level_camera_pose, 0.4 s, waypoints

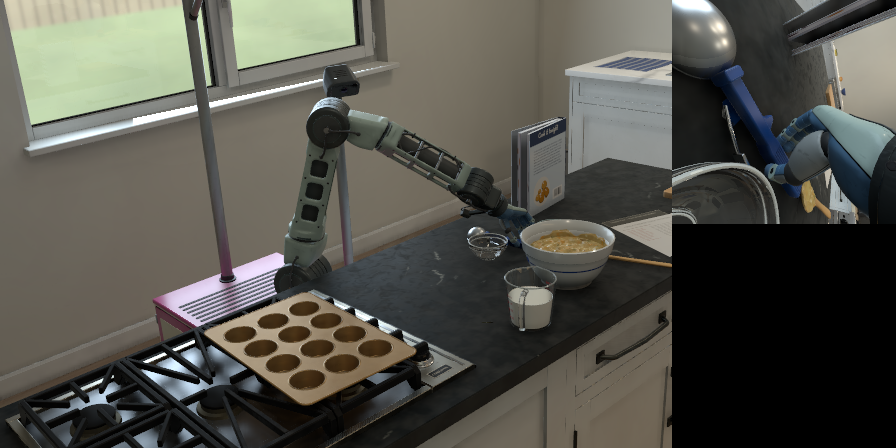R 432 875 2068, 34 89 -30, 64 1 77, 26, tips 13 19 105, 17 57 106, 4 57 106, -10 59 102, -23 61 92. Camera 1780, -3 36 93, 100 8 0
R608719767534589470564501577026t500500500i500500500m500500500r500500500l500500500

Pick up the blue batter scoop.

R608719767534589470564501577007t500508499i500493499m500496499r500489500l500488500
